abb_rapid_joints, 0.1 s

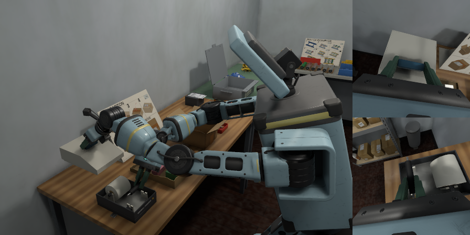R joints 94 3 -86 59 -88 45 -27, 597 134 115, 18 64 -75, 97 -26 1, 17. L joints 99 4 -39 39 -143 65 6, 804 133 284, 68 -18 -71, -26 -97 0, 64. Torso joints 458. Base. Camera 173 978 859, 27 -86 -43, -96 -29 -1
T_ROB_R: MoveAbsJ [94.5,2.7,-86.2,59.0,-87.9,45.5,-26.6], vmax, fine, tool0;
T_ROB_R: g_MoveTo 16.8;
T_ROB_L: MoveAbsJ [99.0,4.5,-39.2,39.4,-142.7,64.6,6.5], vmax, fine, tool0;
T_ROB_L: g_MoveTo 63.6;
Set_torso [457.7];
Set_base [0.0,0.0,0.0];

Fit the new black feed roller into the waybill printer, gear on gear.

T_ROB_R: MoveAbsJ [91.6,1.2,-86.4,55.5,-88.1,43.5,-29.6], vmax, fine, tool0;
T_ROB_R: g_MoveTo 0.0;
T_ROB_L: MoveAbsJ [98.9,4.5,-39.2,39.7,-142.7,64.7,6.6], vmax, fine, tool0;
T_ROB_L: g_MoveTo 53.6;
Set_base [-0.1,-0.2,0.0];
